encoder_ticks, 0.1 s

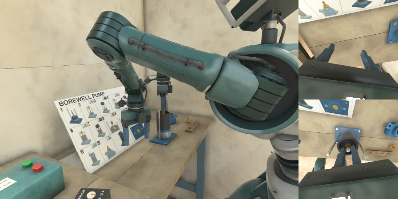R joints 91 39 -85 105 -89 96 -135, 445 -149 168, 1 -1 -100, 35 -94 2, 19. L joints 116 22 -128 103 -70 59 45, 439 94 100, 1 -1 -100, -39 -92 0, 82. Torso joints 324. Base. Camera 37 639 410, 52 -83 -22, -85 -52 -3
3083,2496,1087,3242,1040,3141,511,19,3364,2296,590,3221,1246,2717,2562,82,324,0,0,2048

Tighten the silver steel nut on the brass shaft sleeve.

3082,2496,1087,3241,1040,3141,511,0,3363,2296,590,3221,1246,2717,2562,82,324,0,0,2048
